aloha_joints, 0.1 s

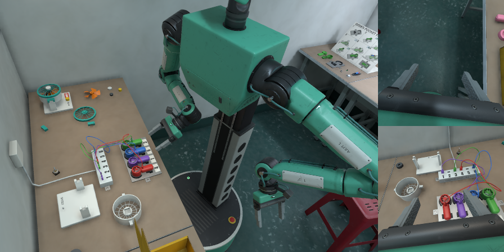R joints -19 27 -63 129 -61 -89 -100, 278 -135 219, 79 -27 -56, -31 -95 2, 90. L joints -12 79 -65 140 -3 -90 -29, 166 438 193, 20 51 -84, 93 -37 -1, 90. Torso joints 847. Base. Camera 795 531 1126, -54 -49 -69, -73 67 9
[-0.218, 1.378, -1.137, 2.438, -0.059, -1.575, -0.501, 0.82, -0.324, 0.478, -1.103, 2.260, -1.062, -1.557, -1.751, 0.81, 0.847, 0.000, 0.000, 0.000]

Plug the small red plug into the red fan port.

done
